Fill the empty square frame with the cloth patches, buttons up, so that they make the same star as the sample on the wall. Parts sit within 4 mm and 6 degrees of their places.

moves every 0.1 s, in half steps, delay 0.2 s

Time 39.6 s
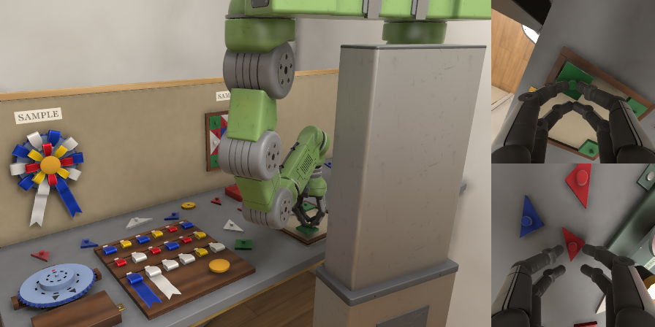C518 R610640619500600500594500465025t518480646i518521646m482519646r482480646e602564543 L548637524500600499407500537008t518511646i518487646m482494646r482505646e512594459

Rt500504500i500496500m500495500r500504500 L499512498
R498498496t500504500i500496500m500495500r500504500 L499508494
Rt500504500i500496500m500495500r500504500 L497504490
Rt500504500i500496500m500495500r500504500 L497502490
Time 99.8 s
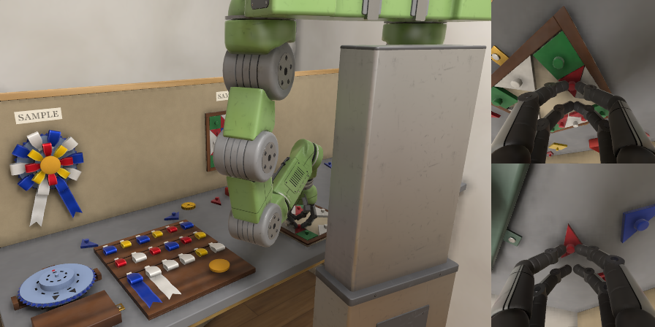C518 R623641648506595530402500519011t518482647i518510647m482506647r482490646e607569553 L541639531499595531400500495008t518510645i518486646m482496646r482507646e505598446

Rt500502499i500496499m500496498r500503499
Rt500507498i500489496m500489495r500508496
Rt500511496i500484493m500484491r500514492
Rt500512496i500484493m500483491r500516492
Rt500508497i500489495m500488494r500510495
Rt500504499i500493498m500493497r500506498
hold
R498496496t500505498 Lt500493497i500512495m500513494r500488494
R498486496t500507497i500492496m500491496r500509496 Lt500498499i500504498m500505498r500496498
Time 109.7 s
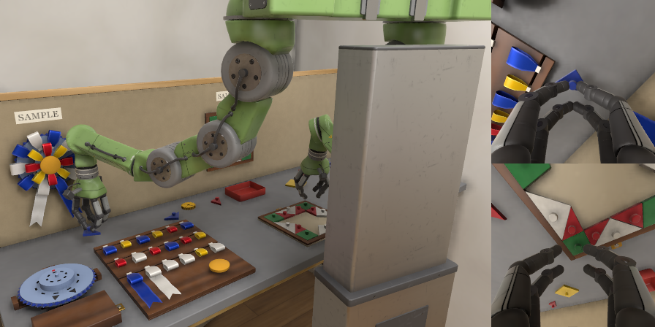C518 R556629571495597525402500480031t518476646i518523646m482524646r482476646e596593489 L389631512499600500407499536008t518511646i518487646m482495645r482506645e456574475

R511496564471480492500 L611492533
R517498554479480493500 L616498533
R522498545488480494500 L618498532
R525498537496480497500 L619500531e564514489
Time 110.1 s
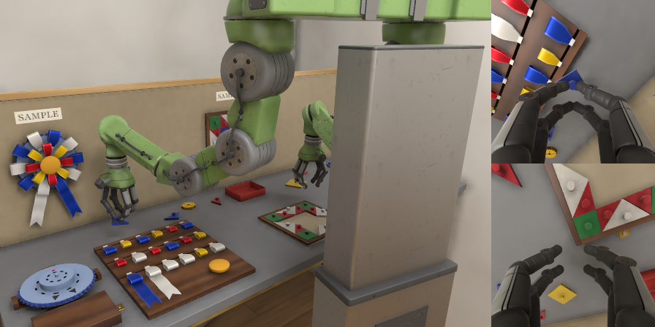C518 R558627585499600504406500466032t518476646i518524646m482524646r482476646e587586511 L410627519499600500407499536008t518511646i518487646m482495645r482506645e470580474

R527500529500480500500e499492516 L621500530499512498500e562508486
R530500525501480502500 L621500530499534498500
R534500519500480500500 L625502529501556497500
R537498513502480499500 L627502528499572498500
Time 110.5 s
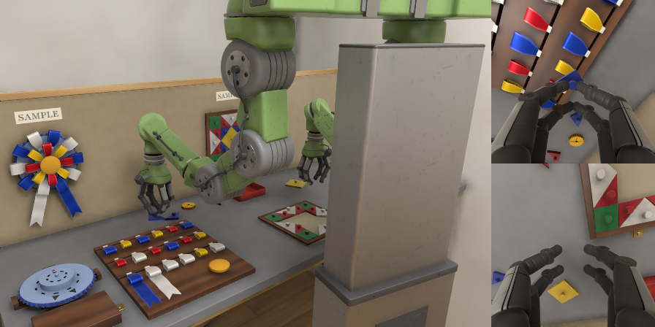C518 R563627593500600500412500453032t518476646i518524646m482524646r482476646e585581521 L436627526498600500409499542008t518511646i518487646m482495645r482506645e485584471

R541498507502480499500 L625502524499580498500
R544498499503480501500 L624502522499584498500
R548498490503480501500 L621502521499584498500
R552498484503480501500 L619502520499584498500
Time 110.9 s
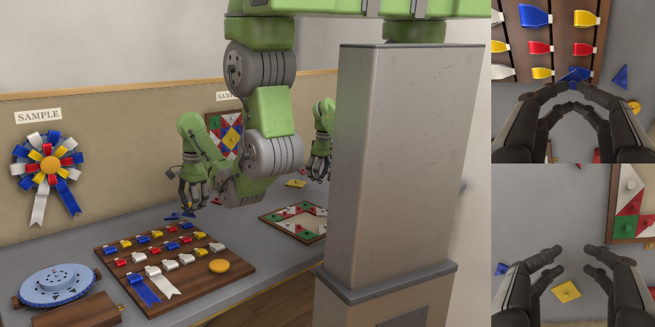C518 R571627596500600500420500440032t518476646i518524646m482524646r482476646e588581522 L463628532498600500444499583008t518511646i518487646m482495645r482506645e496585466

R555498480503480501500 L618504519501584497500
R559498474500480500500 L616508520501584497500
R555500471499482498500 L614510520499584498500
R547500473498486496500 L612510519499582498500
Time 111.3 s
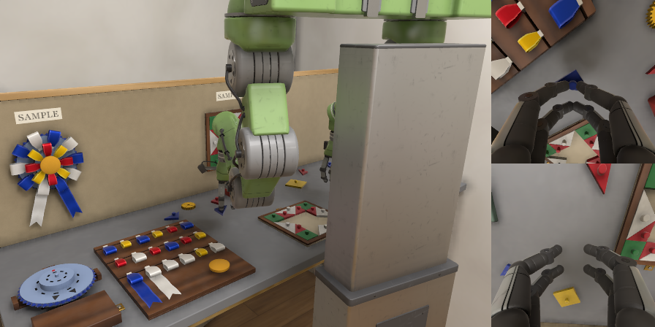C518 R583627593498600502431500428032t518476646i518524646m482524646r482476646e592581518 L488628536499600500504500600008t518511646i518487646m482495645r482506645e503584463

R533500477496490497500 L608510521499582498500
R520498486 L607510524501584497500
R508500494499498498500 L605510525501584497500
R503500496 L606510527499584498500
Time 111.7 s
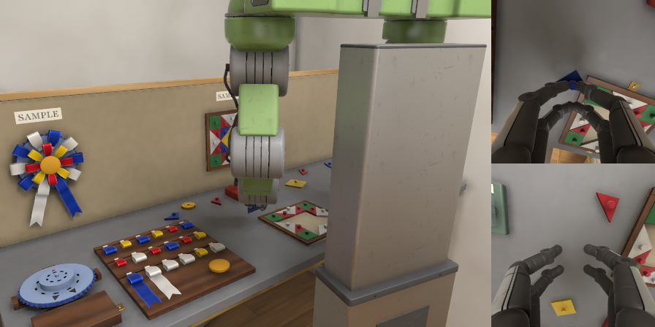C518 R592627588499600500438500422032t518476646i518524646m482524646r482476646e595581512 L512630541498600500561501579008t518511646i518487646m482495645r482506645e507583465

L604510527499582498500
L602508528501578497500
L594506525501560497500
L582506523501536497500
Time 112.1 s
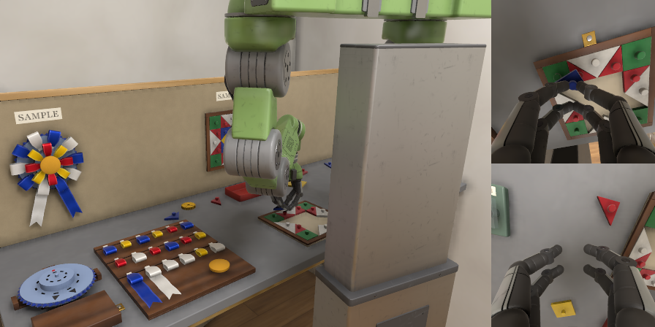C518 R593627587500600500438500421032t518476646i518524646m482524646r482476646e595581512 L535633547499600499596502529008t518511646i518487646m482495645r482506645e513581473

L559504516501516497500
L533502509
L514500502502502499500
hold
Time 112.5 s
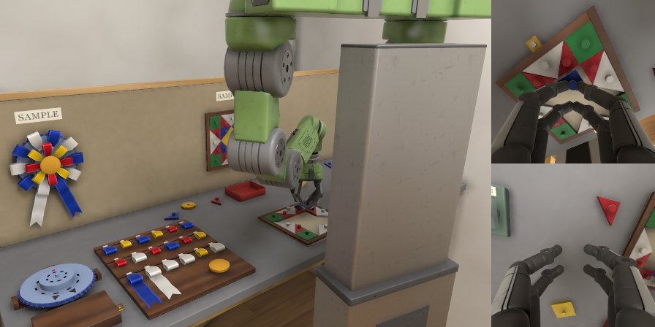C518 R593627587500600500438500421032t518476646i518524646m482524646r482476646e595581512 L551634552499600499600501506008t518511646i518487646m482495645r482506645e520578481

hold
hold
L499500498
hold
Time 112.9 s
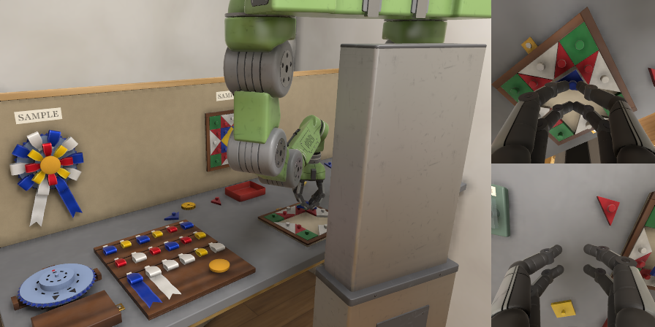C518 R593627587500600500438500421032t518476646i518524646m482524646r482476646e595581512 L552634552499600500600501505008t518511646i518487646m482495645r482506645e521578482

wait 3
R498498496
R496496495 L496500495
R496496495
hold
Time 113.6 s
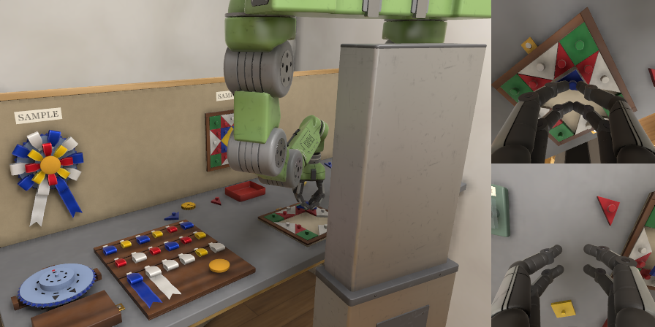C518 R593627587500600500438500421032t518476646i518524646m482524646r482476646e595581512 L552634552499600500600501505008t518511646i518487646m482495645r482506645e521578482

L498498496
hold
hold
L500506496
L499516494
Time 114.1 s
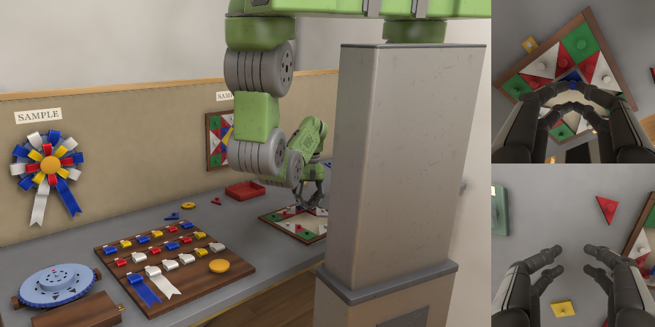C518 R592627587500600500438500421032t518476646i518524646m482524646r482476646e595581512 L551634552499600500600501505008t518511646i518487646m482495645r482506645e520579481

L498520492
L500520496
L501518497
L499514498
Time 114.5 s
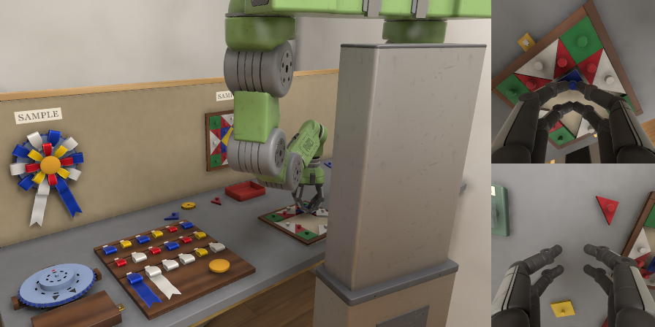C518 R592627587500600500438500421032t518476646i518524646m482524646r482476646e595581512 L551638551499600500600501505008t518511646i518487646m482495645r482506645e520580481

L498508501
L499504503
L500502504
L500500504
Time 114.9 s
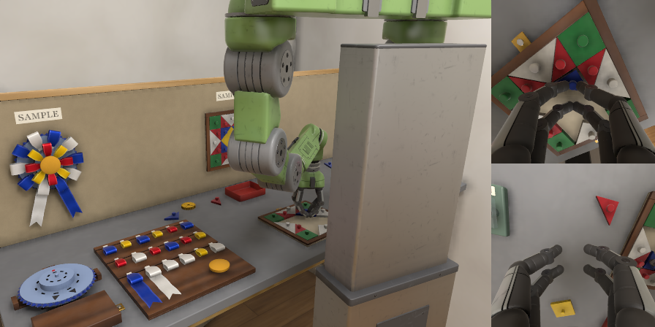C518 R592627587500600500438500421032t518476646i518524646m482524646r482476646e595581512 L551641551499600500600501505008t518511646i518487646m482495645r482506645e520581481

hold
hold
hold
hold
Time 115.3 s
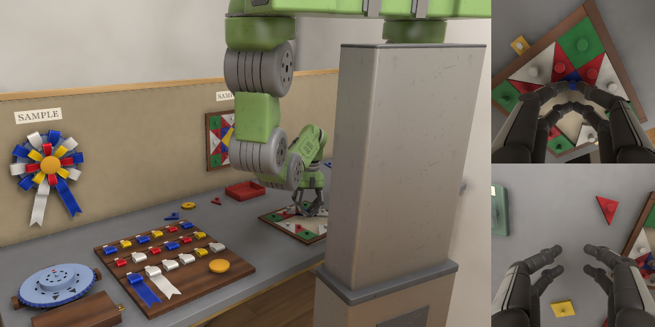C518 R592627587500600500438500421032t518476646i518524646m482524646r482476646e595581512 L552641552499600500600501505008t518511646i518487646m482495645r482506645e521580482

hold
Lt500493497i500509497m500508496r500491496
Lt500499500i500502500m500502500r500498500
Lt500501500i500499500m500499500r500501500
Lt500502500i500499500m500499500r500502500
Lt500502499i500498499m500498499r500502499
Lt500502500i500498500m500498500r500502500
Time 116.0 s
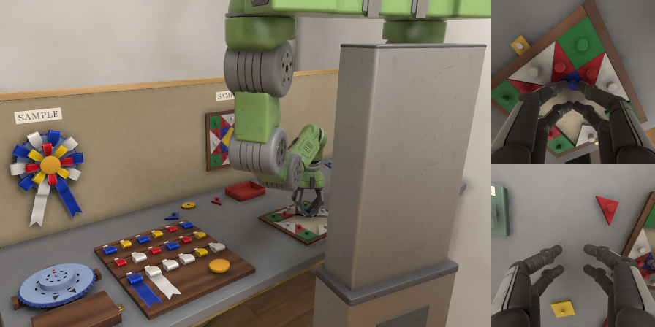C518 R592627587500600500438500421032t518476646i518524646m482524646r482476646e595581512 L552641552499600500600501505011t518512646i518486646m482494646r482507646e521580482

Lt500507500i500493500m500489500r500510500
Lt500510501i500490501m500485501r500514501
Lt500508501i500493501m500487501r500513501
Lt500504500i500497500m500492500
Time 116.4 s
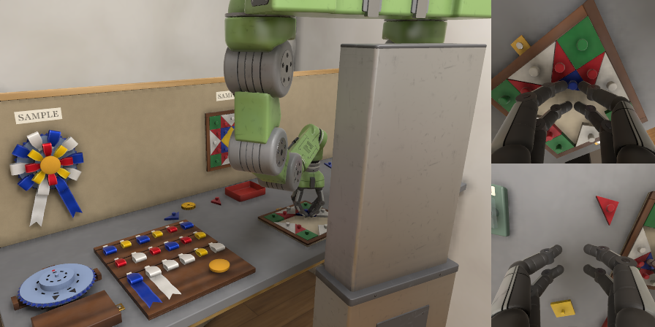C518 R592627587500600500438500421032t518476646i518524646m482524646r482476646e595581512 L552641552499600500600501505017t518516646i518483646m482490646r482511646e521580482

Lm500496500
hold
L499496498
L499486498
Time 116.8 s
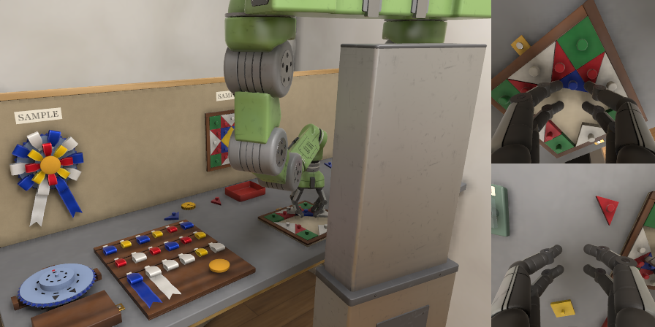C518 R592627587500600500438500421032t518476646i518524646m482524646r482476646e595581512 L552641552499600500600501505032t518524646i518476646m482477646r482523647e521580482

L496474497
L491462500
L487454502
L484452503
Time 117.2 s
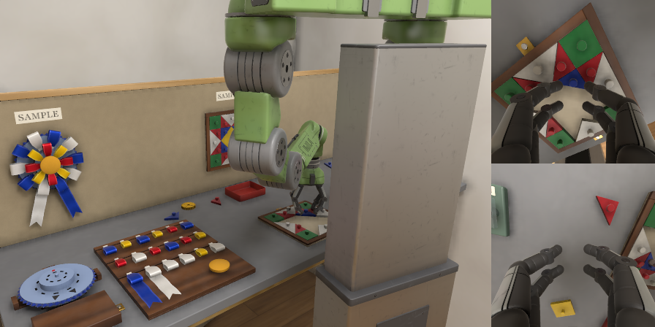C518 R592627587500600500438500421032t518476646i518524646m482524646r482476646e595581512 L551637552499600500600501505032t518524646i518476646m482476646r482524647e521580482

L482460504
L487472504
L494484501
L497492499
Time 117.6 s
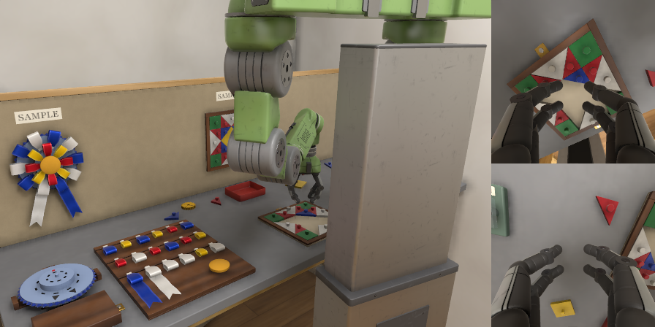C518 R592627587500600500438500421032t518476646i518524646m482524646r482476646e595581512 L548628554500600500600500505032t518524646i518476646m482476646r482524647e520576482

hold
hold
B500499501
B501493505
B503483512
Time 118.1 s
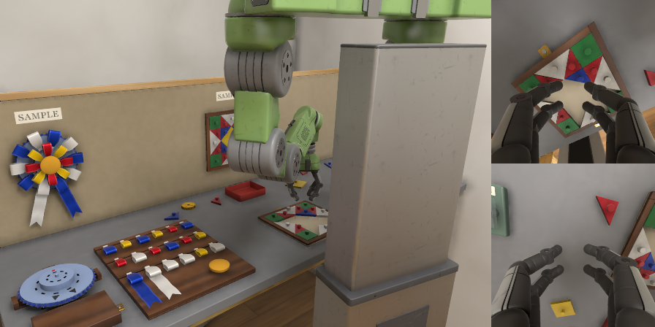C518 R593627587500600500438500421032t518476646i518524646m482524646r482476646e595581512 L547627554499600500600501505032t518524646i518476646m482476646r482524647e520576483

B505474520
L508500503500500500500 B506465526
B508458531
L505500502 B510452535
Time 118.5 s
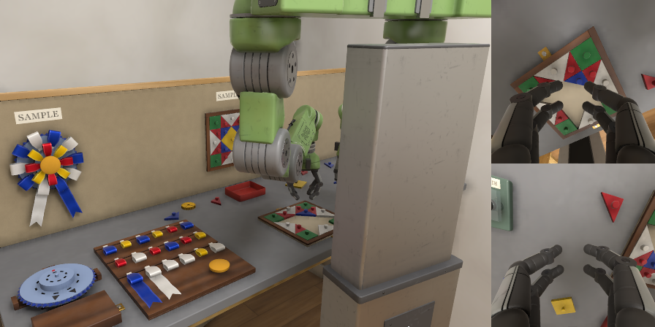C518 R592626591501600500441501419032t518476646i518524646m482524646r482476646e598581517 L548627556500600500600500509032t518524646i518476646m482476646r482524647e524576485

B510448539
B511445541
B511445541
B511446540
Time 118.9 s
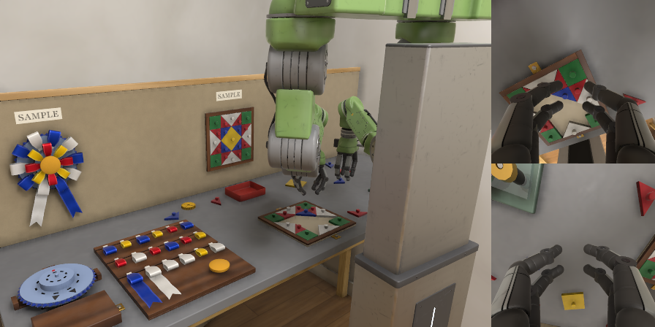C518 R595627607500600500450500413032t518476646i518524646m482524646r482476646e608581533 L555627568500600500598500519032t518524646i518476646m482476646r482524647e537576494

B510448539
B510452536
B508458532
B507465526
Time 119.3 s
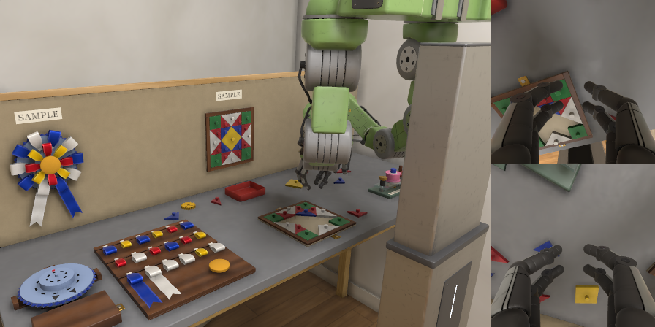C518 R595627625500600500461500408032t518476646i518524646m482524646r482476646e617581553 L560627582500600500595500531032t518524646i518476646m482476646r482524647e551576505

B505473520
B503483513
B501493506
hold
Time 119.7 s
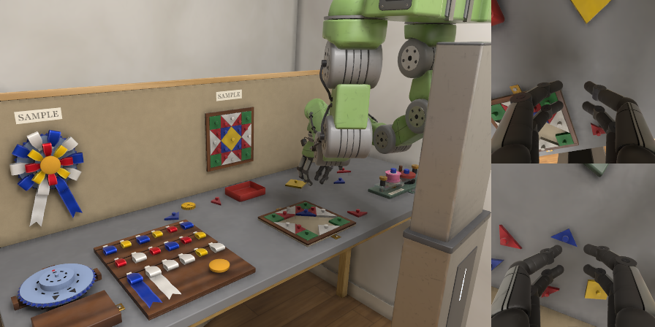C518 R593627637500600500469500405032t518476646i518524646m482524646r482476646e621581567 L562627591500600500592500539032t518524646i518476646m482476646r482524647e560576514

hold
hold
hold
hold
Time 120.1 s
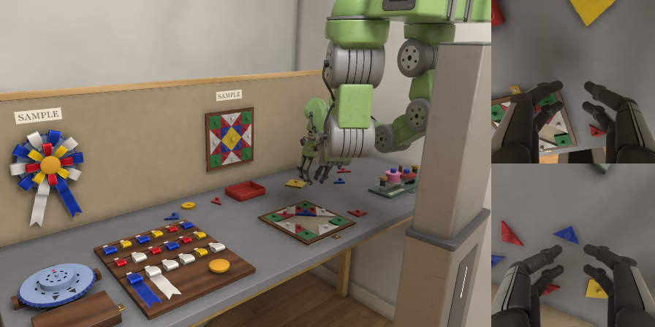C518 R592627638500600500470500405032t518476646i518524646m482524646r482476646e621581568 L562627591500600500592500540032t518524646i518476646m482476646r482524647e561576515

R504502505500498500500 L497500499500494500500
R503502507500494500500 L488498493500486500500
R509504522500486500500 L469498486500466500500
R516510541500476500500 L449498482500446500500
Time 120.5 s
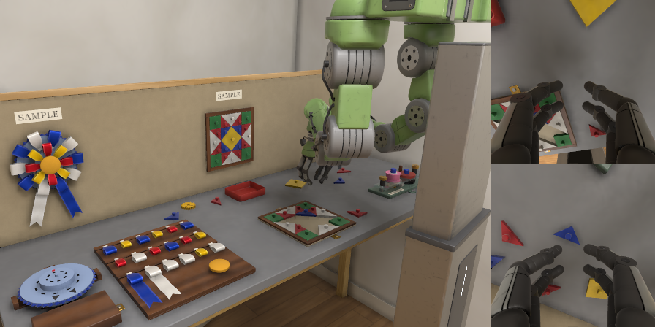C518 R593627639500600500470500405032t518476646i518524646m482524646r482476646e621581569 L562627592500600500591500541032t518524646i518476646m482476646r482524647e561576515

R524514564500466500500 L432500479500426500500
R533518582502458499500 L420500481500410500500
R535520587503454501500 L413500482500404500500
R535522585503456501500 L409498482500404500500
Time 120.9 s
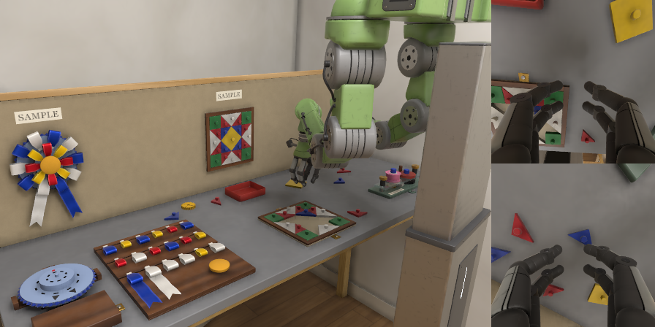C518 R596630648500600499487499401032t518476646i518524646m482524646r482476646e620580576 L552627588500600500569500573032t518524646i518476646m482476646r482524647e557577513

R530518572503462501500 L406498481499404503500
R523514553503470501500 L404498480499402503500
R515510531503482501500 L400498477501402502500
R506506513502492499500 L398498478500404500500
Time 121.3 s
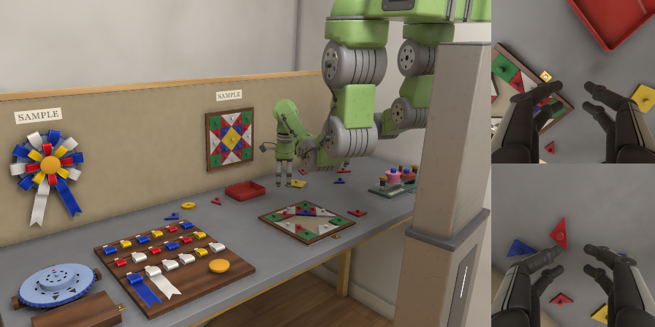C518 R604635666500600499519499402032t518476646i518524646m482524646r482476646e620575591 L532627585500600500503500600032t518524646i518476646m482476646r482524647e551579512

L396498477500404500500
R501498497 L393498476501404502500
L392500474499404503500
R501498497 L391498473498404501500
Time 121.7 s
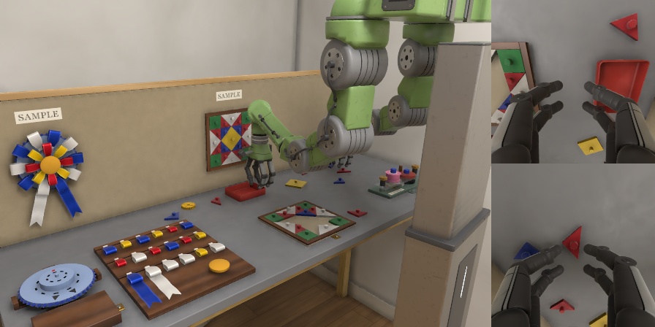C518 R606637671500600499528499404032t518476646i518524646m482524646r482476646e621574596 L509627581501600500434500575032t518524646i518476646m482476646r482524647e542580513

L390498471501404502500
L390498469501402502500
L390498464501402502500
L393498463501406502500
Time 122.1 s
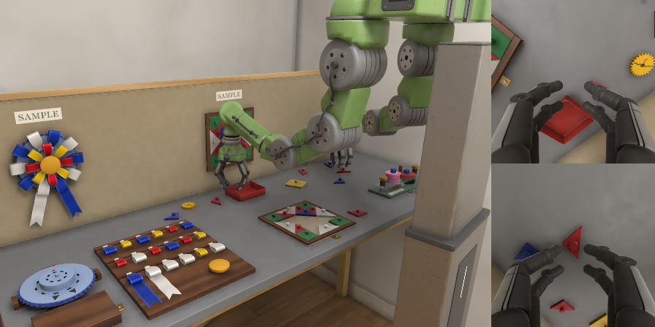C518 R606637671500600499528500404032t518476646i518524646m482524646r482476646e621574595 L485627576500600500401500512032t518524646i518476646m482476646r482524647e531578516

L407498465501418502500
L428496470499434503500
L455498480499458503500
L479498488501480502500
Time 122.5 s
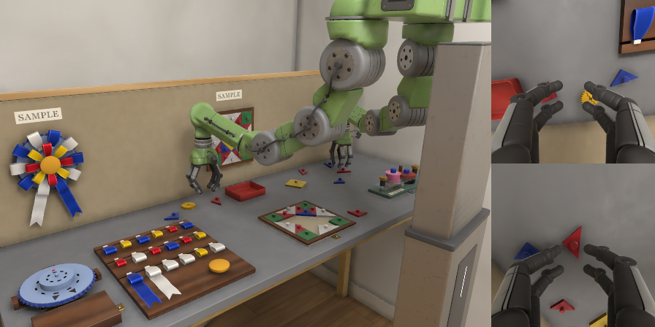C518 R606637671500600500528500404032t518476646i518524646m482524646r482476646e621574595 L462627569501600500416501446032t518524646i518476646m482476646r482524647e518574517

hold
L501496497500498500500
hold
hold
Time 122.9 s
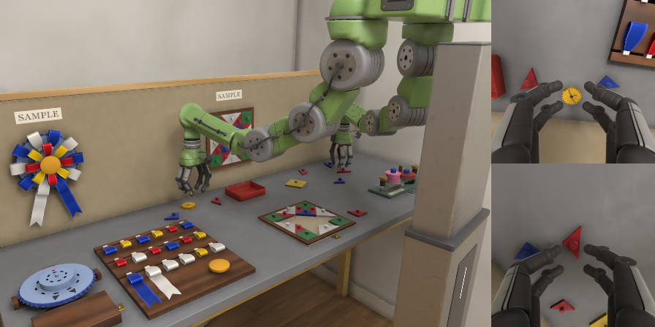C518 R606637671500600500528500404032t518476646i518524646m482524646r482476646e621574595 L455627566500600500429500430032t518524646i518476646m482476646r482524647e514572516

L501500497
hold
hold
R500512496t500502500i500498500m500498500r500502500
R499526494t500504500i500496500m500496500r500505500
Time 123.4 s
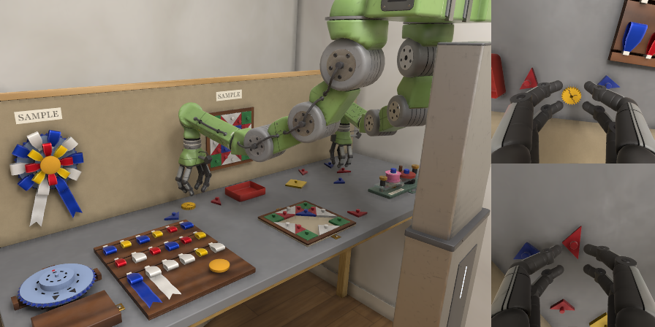C518 R606637671500600499528500404032t518476646i518524646m482524646r482476646e621574595 L455627567500600500429500429032t518524646i518476646m482476646r482524647e514572517

R497524495t500504500m500496500
R498516496t500504500i500496500m500496500r500505500
Rt500504500i500496500m500496500r500505500
R501502497t500504500i500496500m500496500r500505500
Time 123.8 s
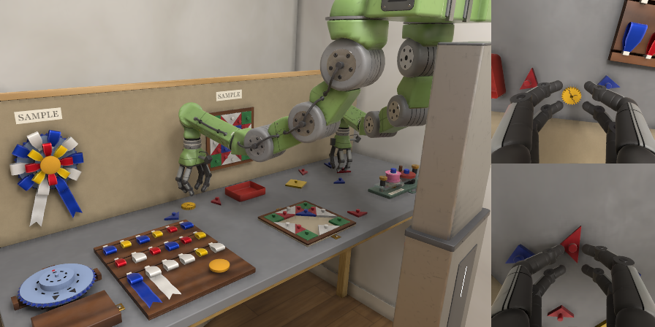C518 R605641671500600499528499404025t518480646i518521646m482521646r482481646e621575595 L455627567500600500429500429032t518524646i518476646m482476646r482524647e514572517

Rt500504500i500496500m500496500r500505500
Rt500504500i500496500m500496500r500505500
Rt500504500i500496500m500496500r500505500
Rt500504500i500496500m500496500r500505500
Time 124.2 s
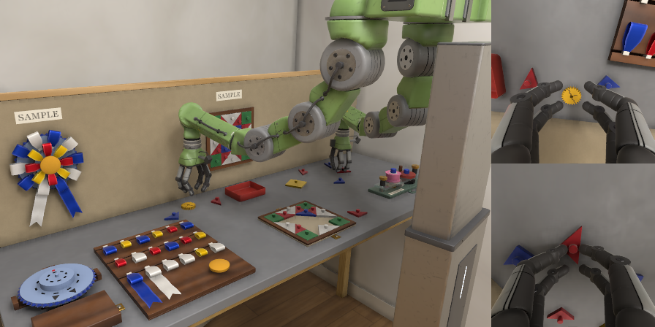C518 R605642671500600499528500404015t518485646i518516646m482516646r482486646e621576595 L455627566500600500429500429032t518524646i518476646m482476646r482524647e514572517

Rt500499500i500501500m500496500r500505500
Rt500499500i500501500m500496500r500505500
Rm500495500r500505500
Rm500495500
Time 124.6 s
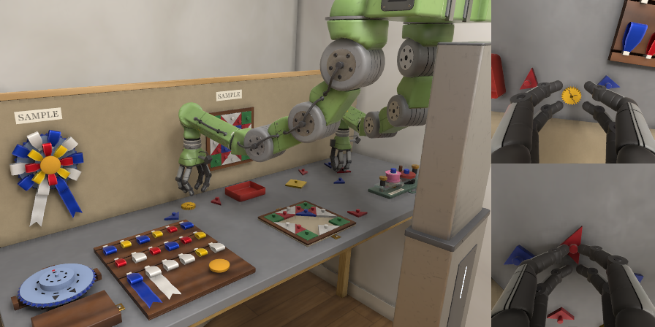C518 R605642671500600500528500404012t518487647i518515647m482512646r482492647e621576595 L455627566500600500429500429032t518524646i518476646m482476646r482524647e514572517

Rm500495500
Rt500501499i500498499m500498499r500502499
Rt500506498i500492497m500493496r500509496
Rt500510496i500486494m500487493r500515492
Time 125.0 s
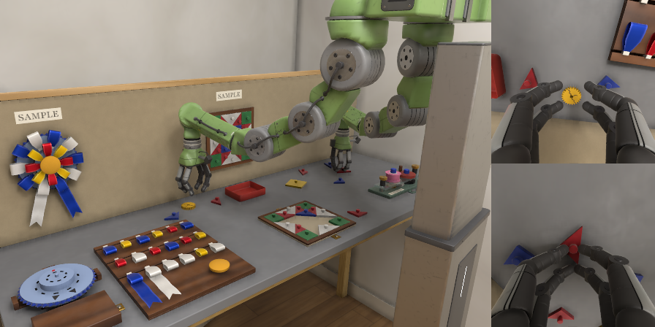C518 R605642670500600500528500404013t518486647i518515647m482508647r482494647e621576595 L455627566500600500429500429032t518524646i518476646m482476646r482524647e514572517

Rt500511496i500484494m500484492r500518491
Ri500484494
Rr500516492
hold
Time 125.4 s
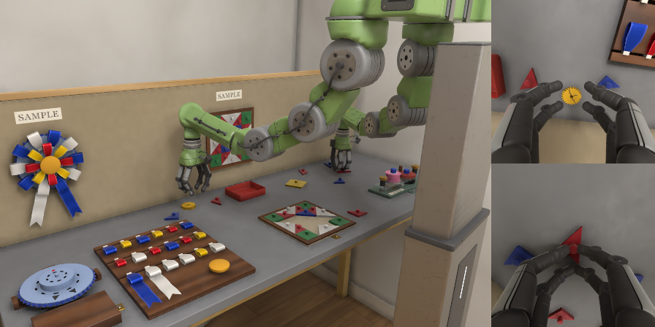C518 R605642671500600499528499404008t518489646i518513646m482507646r482496646e621576595 L455627567500600500429500429032t518524646i518476646m482476646r482524647e514572517

R501496497
R501486497
R497472495
R486458485
R472450469500502500500
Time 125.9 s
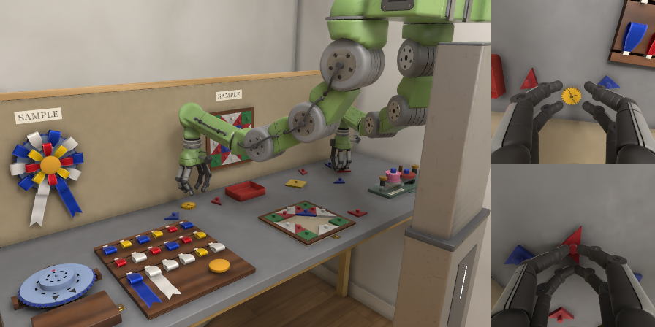C518 R605641670500600500528500404008t518488646i518513646m482507646r482496646e621576595 L455627567500600500429500429032t518524646i518476646m482476646r482524647e514572517

R451450448500504500500
R435458429500506500500
R427476418500506500500
R426490411500506500500
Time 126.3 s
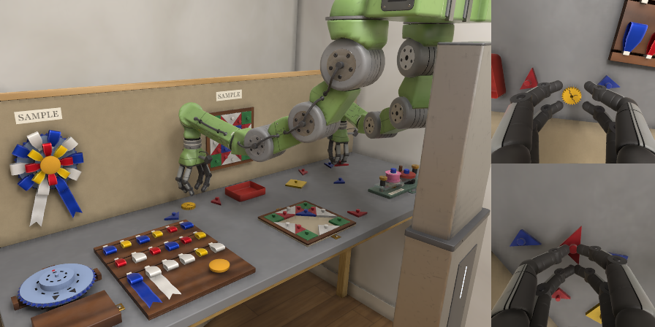C518 R599632665500600500526500403008t518488646i518513646m482507646r482496646e619575589 L456627567500600499429500429032t518524646i518476646m482476646r482524647e514572517

R431498407498506501500
R435500407498508501500
R439502405498508501500
R444502403498506501500
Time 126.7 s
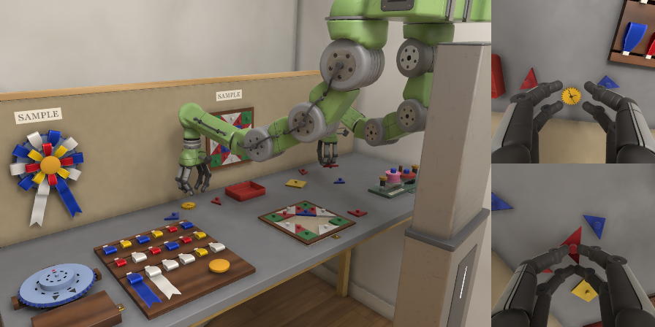C518 R583628646500600501521501402008t518488646i518513646m482507646r482496646e616579577 L455627566500600500429500429032t518524646i518476646m482476646r482524647e514572517

R450500402498506501500
R455502402498506501500
R460502399498506501500
R464504398498508501500
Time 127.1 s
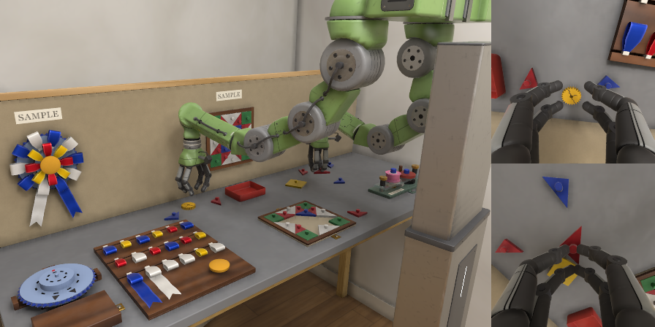C518 R571628626500600501516501401008t518488646i518513646m482507646r482496646e617582565 L455627566500600500429500429032t518524646i518476646m482476646r482524647e514572517

R470506397498508501500
R475506397498506501500
R480506394498506501500
R484508392498506501500
